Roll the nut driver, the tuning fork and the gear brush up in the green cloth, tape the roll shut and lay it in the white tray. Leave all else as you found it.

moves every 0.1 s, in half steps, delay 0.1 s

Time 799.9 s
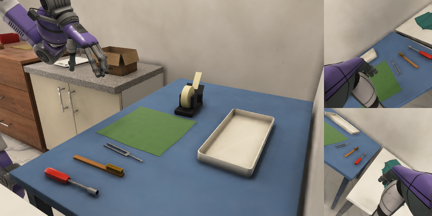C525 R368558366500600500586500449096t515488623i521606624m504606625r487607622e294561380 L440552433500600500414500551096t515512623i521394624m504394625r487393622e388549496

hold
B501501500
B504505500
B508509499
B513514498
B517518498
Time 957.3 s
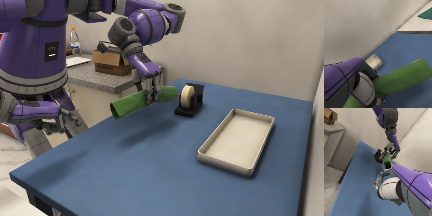C525 R433582382520597516576474560000t533578594i529610621m505540564r490538559e344504356 L490571423509599494427511567018t514475625i525443626m507441626r490457555e508520508

L598480477490492488500e502486518
L598490479490492488500e500494515
L600496478489492487500e501498508
L600500478489494487500e499502503
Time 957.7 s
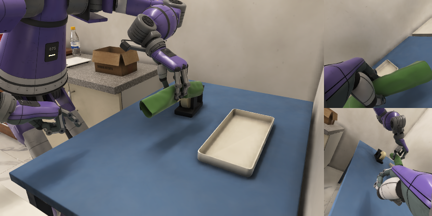C525 R433582382520597516576474560000t533578594i529610621m505540564r490538559e344505357 L511566418517598488424521562018t514475625i525443626m507441626r490457555e509516512

L598504477489494487500e499506496
L598508477489492487500e499510490
L594514478489492487500e498514482
L598518477489492487500e497516478
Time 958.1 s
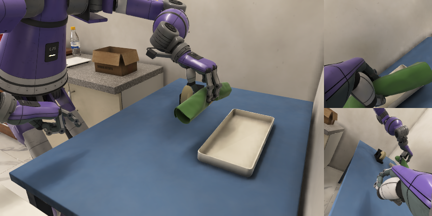C525 R433582382520597516576474560000t533578594i529610621m505540564r490538559e343505357 L533567413527595482424532556017t514475625i525443626m507441626r490457555e509517511

L598524477490494488500
L591526477490494488500
L574538483493494490500
L553548487493494492500
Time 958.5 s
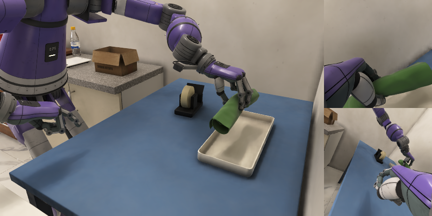C525 R433582382520597516576474560000t533578594i529610621m505540564r490538559e343505357 L554571408536590477424543549017t514474625i525443626m507441626r490457555e508522505

L525552494e488530476
L508554498e488526483
L496548501500500500500e490522488
L492546502504500505500
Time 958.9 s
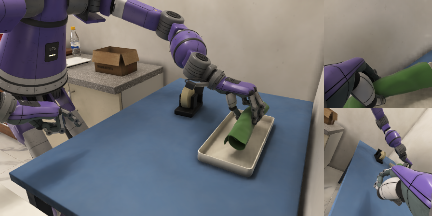C525 R433582382520597516576474560000t533578594i529610621m505540564r490538559e344504356 L562582407540588476425547546017t513474625i525443626m507441626r490457555e506528500

L489534506509500514500
L486522509513500521500
L484512509517500526500
L484510509517500528500
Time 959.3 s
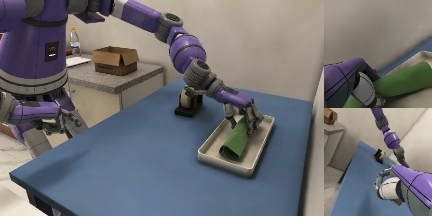C525 R433582382520597516576474560000t533578594i529610621m505540564r490538559e344504356 L560590408532593481421537549017t513474625i524443626m507441626r490457555e505529498

L487508506513500521500
L491504505509500514500
L495502504505500509500
hold
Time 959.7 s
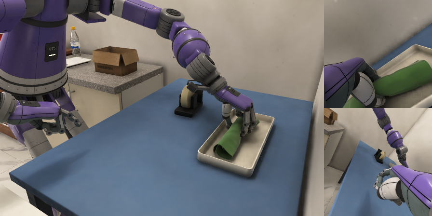C525 R433582382520597516576474560000t533578594i529610621m505540564r490538559e344504356 L556592410516598490416519551017t514474625i525443626m507441626r490457555e506525496

hold
hold
hold
L500502500
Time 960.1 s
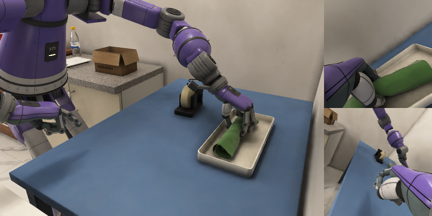C525 R433582382520597516576474560000t533578594i529610621m505540564r490538559e344504356 L556592410515598491416517552017t514474625i525443626m507441626r490457555e506524496

L500506500
Lt502494498i499499499m500498499r500501502
Lt502506500i500485500m500485500r500501505
Lt501515500i500477500m499481500r500504507
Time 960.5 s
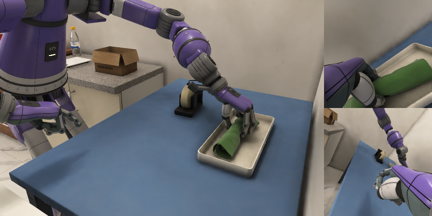C525 R433582382520597516576474560000t533578594i529610621m505540564r490538559e344504356 L556593410515598491416517551019t514474624i524441626m507439626r490458556e506525495

Lt501517500i499480500m499479500r500503507
L502500499t500511500i499486499m500488500r500501506
hold
hold
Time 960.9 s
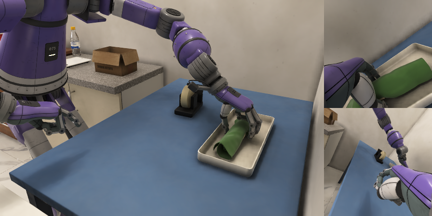C525 R433582382520597516576474560000t533578594i529610621m505540564r490538559e344504356 L556593410515598491416517551056t515489625i524418626m506417626r490461565e506525495

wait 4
Lt500501499
hold
hold
L502500499
Lt500500501
L501500497
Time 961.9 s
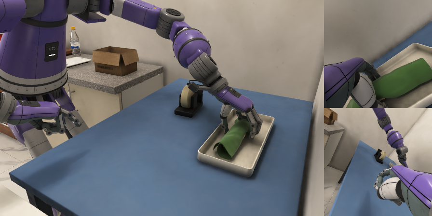C525 R433582382520597516576474560000t533578594i529610621m505540564r490538559e344504356 L557593410515598491416517552059t515490624i523417625m507417626r490460566e506525495

hold
Lt500499500
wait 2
L502500499t501499500
hold
L502500499
hold
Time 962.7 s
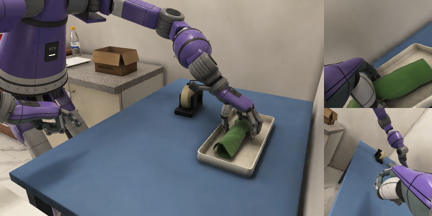C525 R433582382520597516576474560000t533578594i529610621m505540564r490538559e344504356 L557593410515599491416517551058t515490624i523417625m507417626r490460566e506525495

L500498500
L498480501e506484506
L495458504e511472515
L488442508e512466525
L480436515500504500500
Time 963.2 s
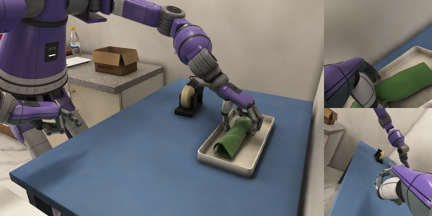C525 R433582382520597516576474560000t533578594i529610621m505540564r490538559e344505356 L556589410515598491416517551058t515489624i523417625m507417626r490460566e507522496

L460444532503508501500
L439454551503514503500
L425464566503518503500e503470587
L414470574506520504500
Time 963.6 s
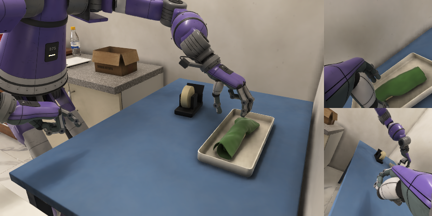C525 R433582382520597516576474560000t533578594i529610621m505540564r490538559e344505356 L546576418514599491420516558058t515489624i523417625m507417626r490460566e509514513

L409474577506520504500
L411476575506520504500
L411476577504522505500e476476590
L409478577506522504500e472474589
